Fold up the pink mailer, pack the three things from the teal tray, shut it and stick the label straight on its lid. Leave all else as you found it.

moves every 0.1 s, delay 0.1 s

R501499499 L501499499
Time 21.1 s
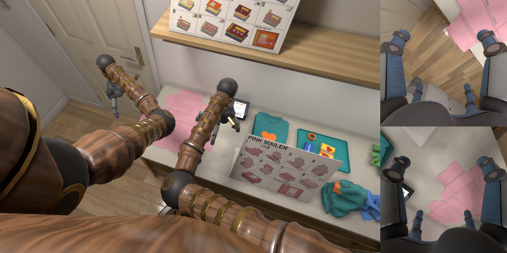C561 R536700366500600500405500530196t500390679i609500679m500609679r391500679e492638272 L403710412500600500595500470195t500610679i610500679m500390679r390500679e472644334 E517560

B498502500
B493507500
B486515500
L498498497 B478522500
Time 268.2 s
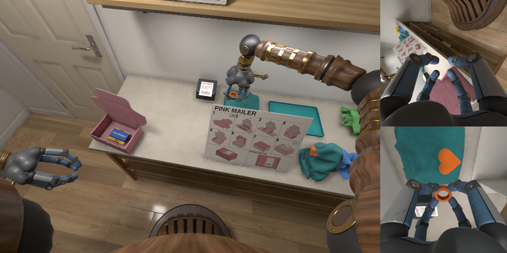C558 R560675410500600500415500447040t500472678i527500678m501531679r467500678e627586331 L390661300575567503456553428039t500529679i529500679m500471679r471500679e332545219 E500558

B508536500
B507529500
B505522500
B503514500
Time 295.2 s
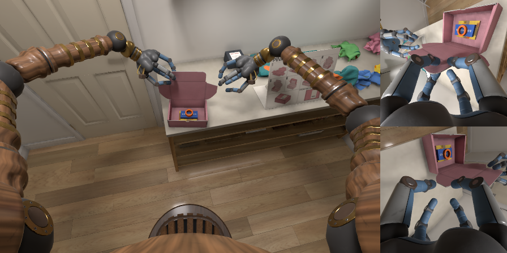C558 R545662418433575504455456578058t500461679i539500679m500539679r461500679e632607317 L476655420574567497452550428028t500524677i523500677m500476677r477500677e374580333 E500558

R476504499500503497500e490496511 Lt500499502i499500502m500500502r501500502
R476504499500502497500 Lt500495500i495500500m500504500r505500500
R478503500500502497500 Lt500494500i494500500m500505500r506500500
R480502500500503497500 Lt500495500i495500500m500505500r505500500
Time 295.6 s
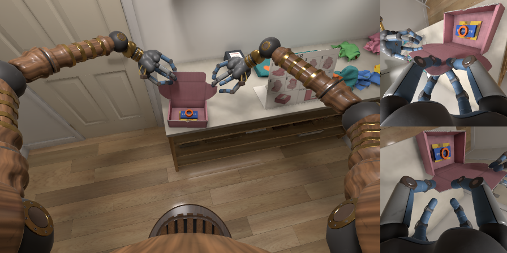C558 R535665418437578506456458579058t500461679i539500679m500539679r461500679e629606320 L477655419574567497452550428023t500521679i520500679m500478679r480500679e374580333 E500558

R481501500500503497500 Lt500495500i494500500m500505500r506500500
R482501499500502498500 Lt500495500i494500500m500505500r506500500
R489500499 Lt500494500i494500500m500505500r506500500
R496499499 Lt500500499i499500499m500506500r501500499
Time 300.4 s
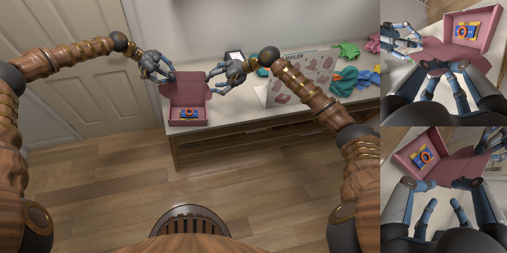C558 R530659416430569520491464593058t500461679i539500679m500539679r461500679e630620310 L477655420574567497452550428003t500511678i510500678m499488678r489499678e374580333 E500558

R515497504513474497500
R510505502510482504500e489503508
R504516501505492513500e486521497 Lm503528480r531506478
R502525499502497519500e479534491
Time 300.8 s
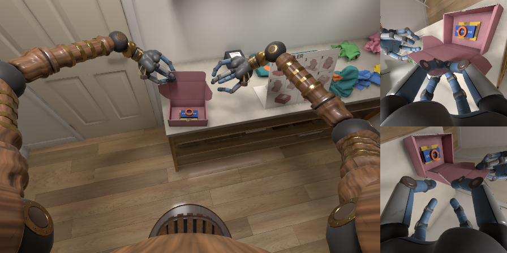C558 R535661417424564508465448578058t500461679i539500679m500539679r461500679e627619313 L477656419574567497452550428003t500511678i510500678m499488678r489499678e374580333 E500558

R502527500502497523500e472536492
R501528500503497524500e468530498
R500528500503498522500
R500524500502498518500
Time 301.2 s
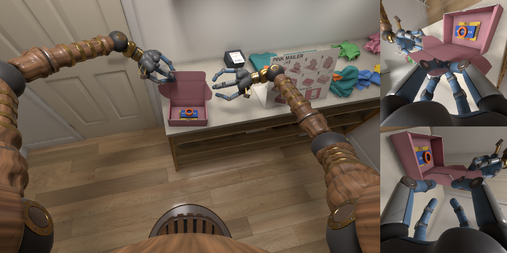C558 R535671418406535506481437575058t500461679i539500679m500539679r461500679e617633310 L477655420574567497452550428003t500511678i511500678m499488678r489499678e374580333 E500558

R499518499502499514500
R499508498501500508500
hold
hold
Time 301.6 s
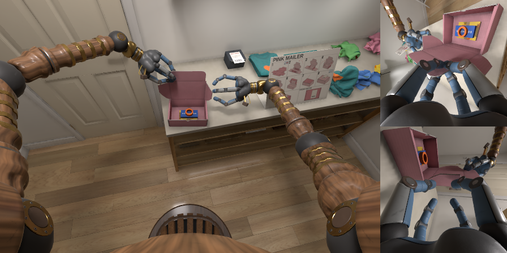C558 R535677418402517505492433574058t500461679i539500679m500539679r461500679e607638312 L477655419574567497452550428003t500511678i511500678m499488678r489499678e374580333 E500558

R500499499
hold
R499499499i499500500 Lr531507478
R492499500501499500500t500501500m500499500r501500500
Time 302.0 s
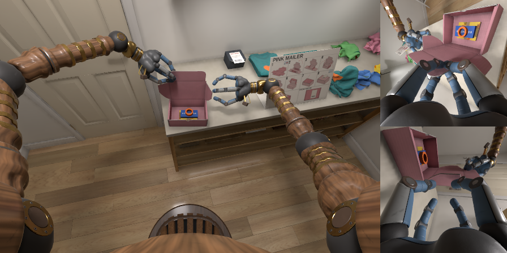C558 R535677418402517505492433574058t500461679i539500679m500539679r461500679e607638313 L477655419574567497452550428003t500511678i511500678m499488678r489499678e374580333 E500558

R483499501502498500500t500502500i498500500m500498500r502500500
R478499502502498500500t500503499i496500499m500496499r504500499
R479499502t500501500i498500500m500498500r502500500
R482499500501499500500t500502499i497500499m500497499r503500499
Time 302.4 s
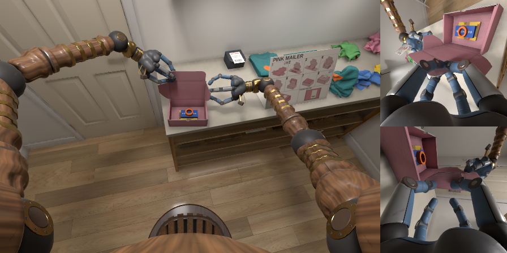C558 R528678419402517503490431572054t500464678i535500678m500536678r464500678e604637315 L477655419574567497452550428003t500511678i510501678m499489678r489499678e374580333 E500558

R485499499t500507498i491500497m500491497r509500497
R486499499t500513495i482500492m500482492r518500492e494496506
R487499498t500514493i479500490m500479490r521500490
R489499499t500514493i480500490m500480490r520500490
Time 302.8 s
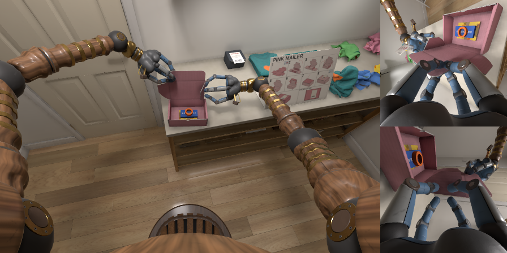C558 R522677419401517502490431571030t500474675i523499673m500523673r477500673e601637317 L476655420574567497452550428003t500511678i510500678m499489678r489500678e374580333 E500558

R490500498t500507497i489501496m500489495r511500495
R489501498t500503499m501492496r509499495
R488501497t500500501i497504500m502494498r506498497 Lt499478485r530507478
R488501497t500501500i496504499m502495498r506498497
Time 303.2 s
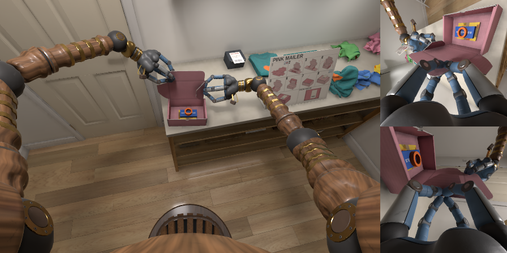C558 R519677420401517503490431571012t500483670i512496668m498514669r486502669e600638317 L476655420574567497452550428003t500511678i510501678m499489677r489500678e374580333 E500558

R488502497t500500501i498504500m502497499r504499498
R489501497t500501500i497504500m502496498r504499498
R491500497
R495499497t500501499i496504498r504499498
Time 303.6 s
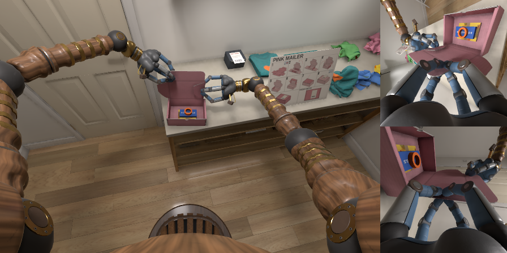C558 R516678420402517502490431571010t500483671i512496669m499513669r487501669e599638317 L476655420574567497452550428002t500511678i510501678m499489677r489500678e374580333 E500558

R496499497t500503498i493504496m501493496r507499496
hold
R495500498t500506498i490504496m502490496r511499495
hold
Ri489505495 Li470496479m504527481r530508479
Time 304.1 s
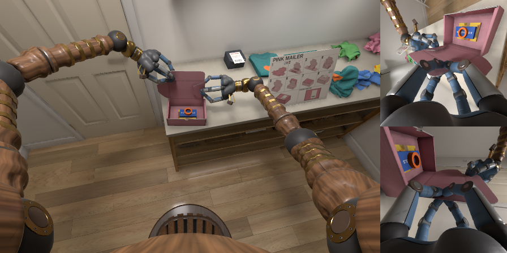C558 R516677420402517502490431571008t500484671i512495669m499512668r487501669e599638317 L476655420574567497452550428002t500511678i510501678m499489677r489500678e374580333 E500558

Ri489505494m501490494
R495500497r511499494
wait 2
Lt500487492i482498489m502515490r518504489
Lt500499499i498500499m500502499r502500499
Rr511499493 Lt500501500i501500500m500499500r499500500
Lt500501500i501499500m500499500r499500500
Ri489505493 Lt500501499i502499499m501498499r499500499
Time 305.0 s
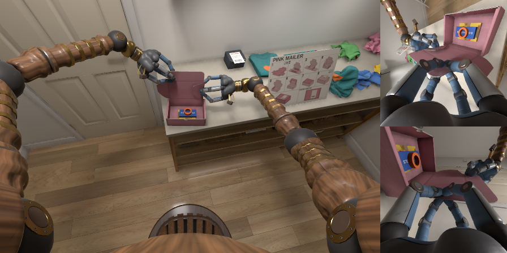C558 R515678419402517502489431571008t500484672i512495670m499512669r488501670e599638317 L476655420574567497452550428007t500514679i512502679m498487678r486500680e374580333 E500558

Lt500502499i502499499m501498499r499500499
Lt500508499i510499499m501491500r492500499
Lt500514500i517499500m501483501r485501499
Lt500515501i517499501m501483502r483501500
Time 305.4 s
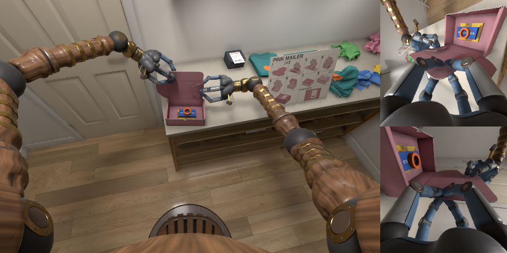C558 R514678419402517502489431571008t500484672i512495670m499512669r488501670e598639317 L477655419574567497452550428018t500519678i518501678m499482677r482499678e374580333 E500558

Lm501490501r489500501
Li504500501m500496501
Li501500500
Ri488505492
hold
Rr510499494
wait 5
L498500499500499501500t500502500i502500500m500498500r498500500
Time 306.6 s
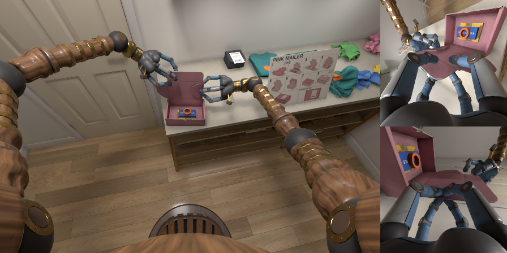C558 R514678419402517502489431571008t500485672i512495670m499512669r488501670e598639317 L477655419574567497452550428044t500532679i532500679m500468679r468500679e374580333 E500558

L493501498501497502500e498495500
L489502498502496502500t500504500i504500500m500496500r496500500e494493497
L488502498502496503500e494495496
L489502498502496503500t500504500i505500500m500496500r496500500e495496497
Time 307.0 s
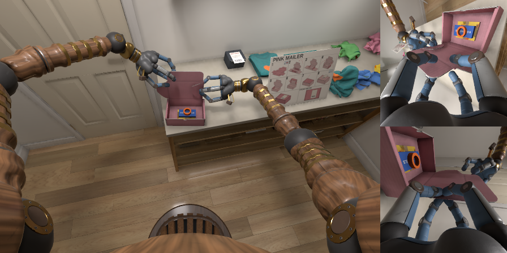C558 R514677419402517502489431571008t500485672i512495670m499512669r488501670e598639317 L473656419572569502454550427050t500535679i534500679m500466679r465500679e372577332 E500558

L489503498503496503500t500503500m500496500r496500500
L490505497502496504500
L491507498500496505500r499500500
L493509499500496505500
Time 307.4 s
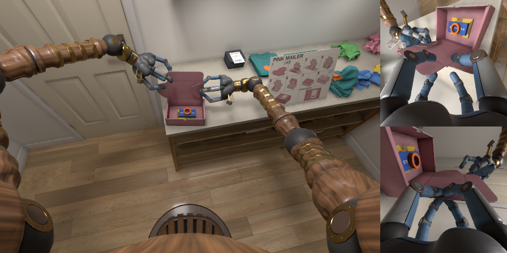C558 R515677419402517502489431571008t500485672i512495670m499512669r488501670e598639317 L468658419568573508456550425057t500539679i538500679m500461679r461500679e368574329 E500558

L494511499500496505500
L494511499499496505500
L494510498499496506500e508490508
Re498496504 L495508498500497505500e507491506
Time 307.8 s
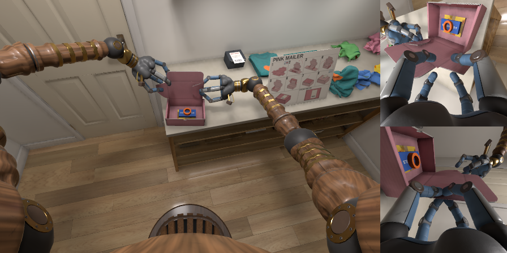C558 R515677419402517502489431571008t500485672i512495670m499512669r488501670e598638317 L465664419562578511457545422058t500539679i539500679m500461679r461500679e368570330 E500558

Le504498503
Rt500505497
Rm500490494
L500499499
L500499499498496499500
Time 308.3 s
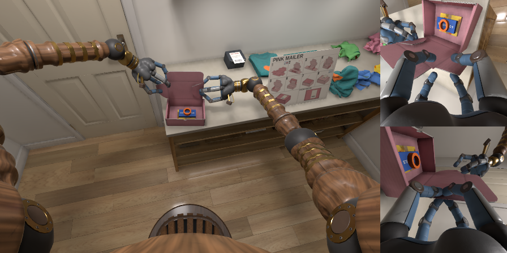C558 R515678419402517502490431571008t500485672i512495670m499512670r488501670e599638317 L464666419559580512457544421058t500539679i539500679m500461679r461500679e369568330 E500558

L501499499494489498500
Ri487506491 L501500499491484498500e505490504
L501500500490482498500
L500499498490481497500
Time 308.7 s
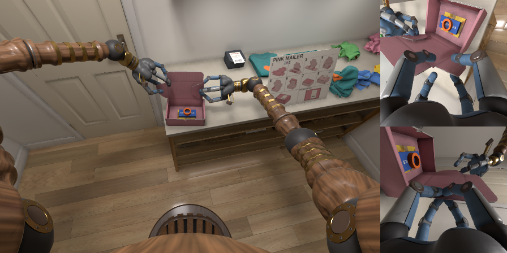C558 R515678419402517502490431571008t500485672i512495670m499512670r488501670e599638317 L464666419559579514470538413058t500539679i539500679m500461679r461500679e369565331 E500558

L500499494492480495500
L500499491494479494500e497485497
L500499490494479494500r500501500
L502499490494479493500
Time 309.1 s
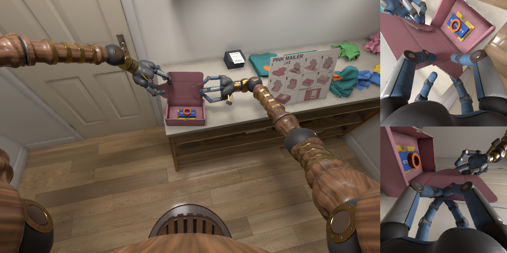C558 R514678419402517502489431571008t500485672i512496670m499512670r488501670e599638317 L464666418559578522501527404058t500539679i539500679m500461679r461498679e368558330 E500558

L503499491495480491500r500503500
L504499491496480490500i500497500
Rr510498494 L505499491496480489500r501505500
Rm501490494 L507499491496480489500i501496500
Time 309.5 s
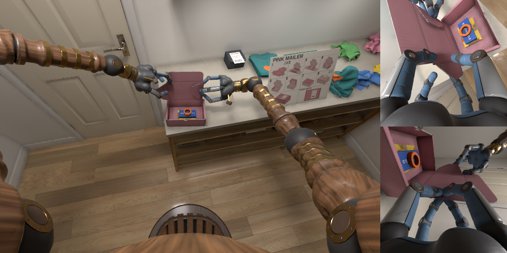C558 R514678419402517502489431571008t500485672i512496670m499512670r488501670e599638317 L465666415559572535534517407058t500539679i538503679m500461679r461497679e368550329 E500558

L508500492497482488500i501496501r501506500
L509501494498483486500i501495501
L509501494497484485500
L509501494498485485500i502496501
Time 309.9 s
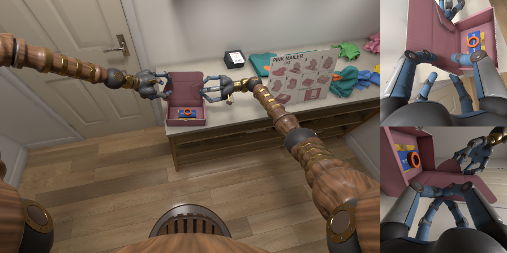C558 R514678419402517502489431571008t500485672i512496670m499512670r488501670e598638318 L467666413560563549560504420058t500539679i537501679m500461679r462499679e367549329 E500558

L508502496500487483500i503497501r499505501e477552483
Re497499503 L507503497501488482500e471570473
L505503497501489481500i503499500e474576467
Ri487505491 L503502498501491484500e483564471
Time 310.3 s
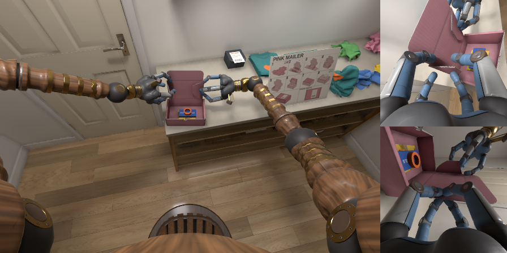C558 R515677420402517502489431571008t500485672i512496670m499512670r488501670e599638317 L471666411563550560574486434058t500539679i538498679m500461679r461501679e359566322 E500558

L502502498i502500500
L501499499501502502500i500501500r500501499
L498497501501509512500i499502500e509467517
L495496502500513519500r501500499
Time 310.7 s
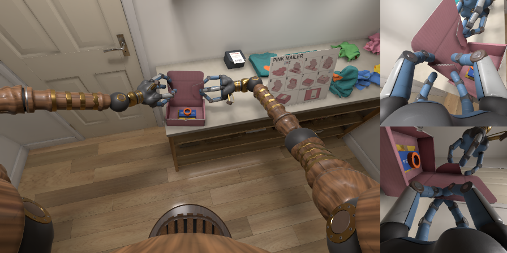C558 R515677420402517502489431571008t500485672i512496670m499512670r488501670e599638318 L472667411564541565576478439058t500539679i540498679m500461679r461503679e355580316 E500558

Rr510499494 L494495503500515521500i499501500r500499500
L494494504501516521500r500498500
L493495505502517519500
L493497506503519516500r501498500
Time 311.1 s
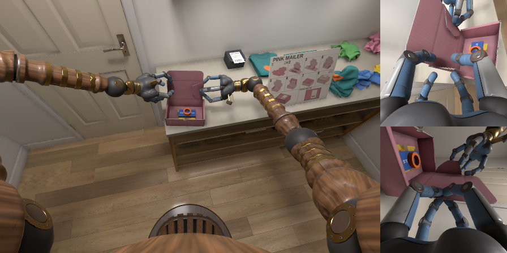C558 R514677419402517502489431571008t500485672i512496670m499512670r488501670e599638317 L469666412562559552565499424058t500539679i539500679m500461679r461502679e364555326 E500558

Rm501489493 L492499505503520515500
Rt500504498 L492497505503519513500
L495492504505515508500
L497488502506512503500e488519492
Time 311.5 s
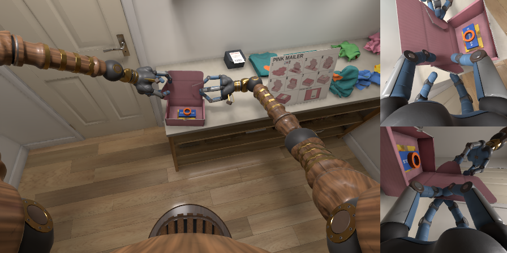C558 R515677419402517502489431571008t500485672i512496670m499512670r488501670e599638317 L466665414560571537538515409058t500539679i539500679m500461679r462500679e367550328 E500558

L498487500506511500500e486523490
L496488500506513500500e485529488
Re498500503 L491492503510519502500r499500500e484544486
Ri486505490 L485495505513524503500e487552486
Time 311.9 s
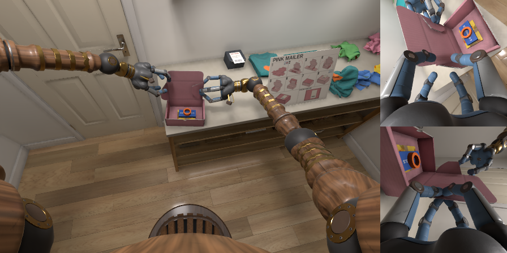C558 R514677419402517502489431571008t500485672i512496670m499512670r488501670e599638317 L464660415565569532519525405058t500539679i539500679m500461679r462500679e361557324 E500558

L483497505513526504500e496547493
L484497505513527504500e503538498
L486496504514527504500e508529504
L488499504513524502500e511527506
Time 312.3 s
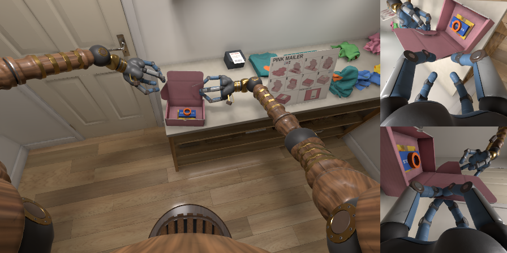C558 R515678419402517502489431571008t500485672i512496670m499512670r488501670e599638317 L457659417571568518481543412058t500539679i539500679m500461679r461500679e357576319 E500558

L493509503508515494500e512540502
Rt500503498 L498519501503507485500e514556496
L499525501502504479500e521565495
L499527502502504477500
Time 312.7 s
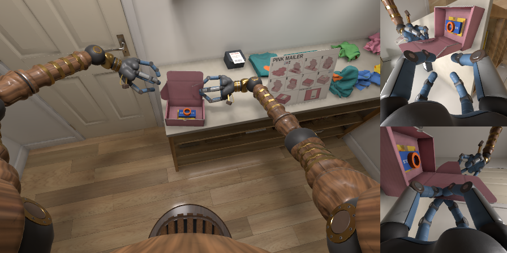C558 R514678419402517502489431571008t500485672i512496670m499512670r488501670e599638317 L453663419580560508465557426058t500539679i539500679m500461679r461500679e361593318 E500558

L500527502502503478500
L502526502502503479500
L502522501501502482500e549538514
L502517500501502487500e546526514
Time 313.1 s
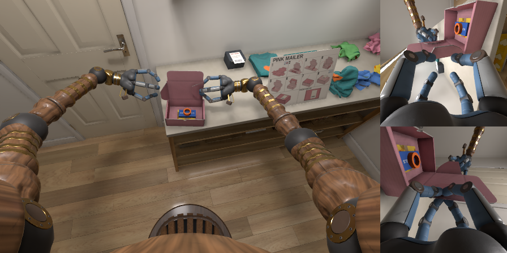C558 R515678419402517502489431571008t500485672i512496670m499512670r488501670e599638317 L453673420595530504482568429058t500539679i539500679m500461679r461500679e376618318 E500558

L502509499501501493500
hold
hold
hold
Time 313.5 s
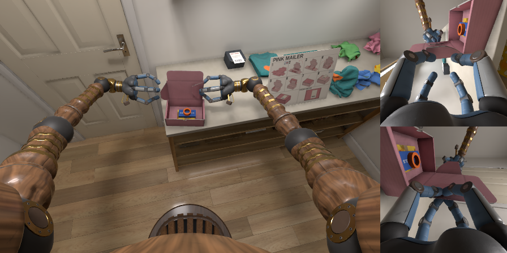C558 R514678419402517502489431571008t500485672i512496670m499512670r488501670e599638317 L454678420599517503490571430058t500539679i539500679m500461679r461500679e387625321 E500558

hold
Ri486504490
hold
L502498498
hold
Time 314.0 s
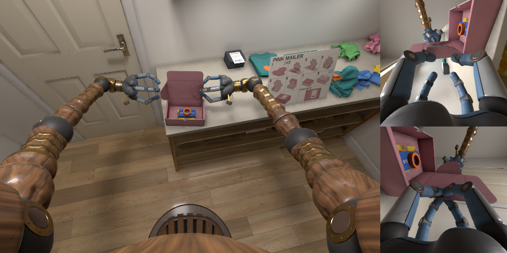C558 R514678419402517502489431571008t500485672i512496670m499512670r488501670e599638317 L454678420598517503490571430058t500539679i539500679m500461679r461500679e387625321 E500558

hold
Rt501502499
hold
L505499499499500500500t500499500i499500500m500501500r501500500
Ri485504489m501489492 L513499499e512504506
L519499499498501500500t500498499i498500499m500502499e516505506
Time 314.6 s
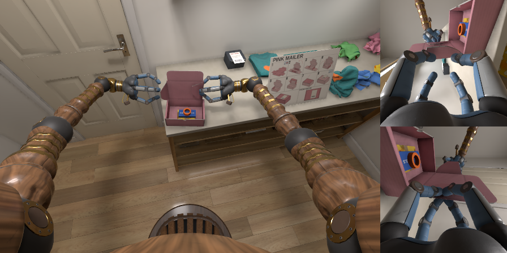C558 R514678419402517502489431571008t500484672i512496670m499512670r488501670e599638317 L455677420598517503490570430058t500538679i539500679m500461679r461500679e387625321 E500558

L521499499t500495498i493500498m500507498r506500498
L519499499498501500500t500497500i496500500m500504500r504500500
L516498499t500496499i495500498m500506498r506500498
L514498499t500491497i488500495m500513495r513500495
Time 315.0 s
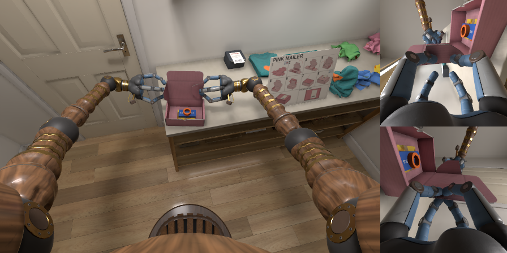C558 R514678419402517502489431571008t500484672i512495670m499512669r488501670e599638317 L463678420599517501489568428049t500534678i533500677m500466678r465500678e391627322 E500558

L514499498t500483493i479500490m500523489r523500489
L514500498t500487494r519500491
Rm501490494r510499493 L512500498t500489494i485500493m500516491r516500492
L511500497t500498499i498499501m502508496r503500499
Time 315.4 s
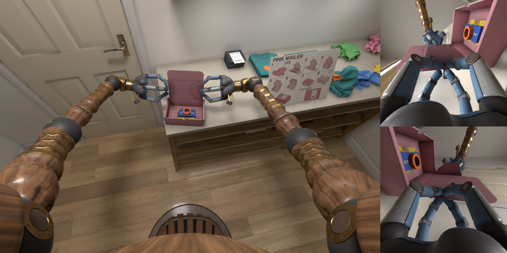C558 R515678419402517502490431571008t500484672i511495670m499512669r488500670e599638317 L468677421599517501489568428018t500519672i514501668m498482671r485500669e392628322 E500558

Rt501502499 L511499497t500495498i496499499m502512494r505500498
Rt500506496i490505494 L512499498i498499500m502511494r503500499
L512500498
L513500497
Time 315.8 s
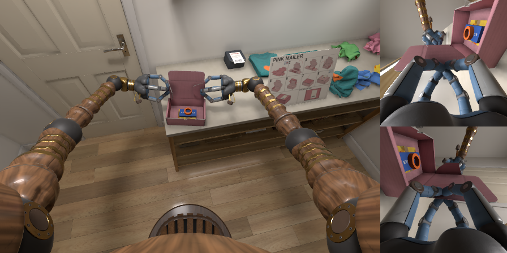C558 R516677420402517503490431571008t500484672i511495669m499511669r488501670e599638317 L470677421599517501489568427011t500516670i508501665m498485670r491501666e392629321 E500558

L513500496
L513500496
hold
L511500497
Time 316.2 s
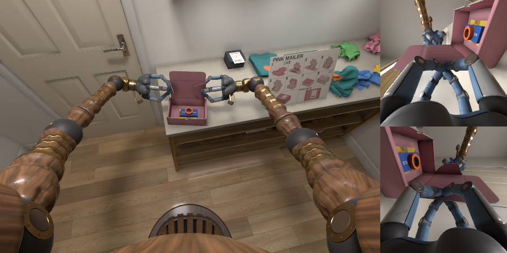C558 R517678420402517503490431571007t500485671i511495669m498511669r488501670e600638317 L471677421598517501489568427010t500516670i507501665m498486670r491501666e392629321 E500558

hold
L511500496
L511500496
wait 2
L510500497t500500501i503499503m502506497r499499502
L508500497t500511504i515499508m502493503r486499507
